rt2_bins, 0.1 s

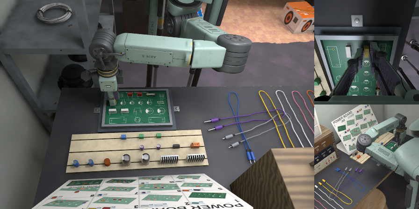R 589 -197 43, 0 0 -100, -97 -25 -1, 14. Base. Camera 1051 11 694, -59 -5 -81, -18 98 6

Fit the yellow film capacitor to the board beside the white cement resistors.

0 128 128 128 128 128 128 210 128 128 128
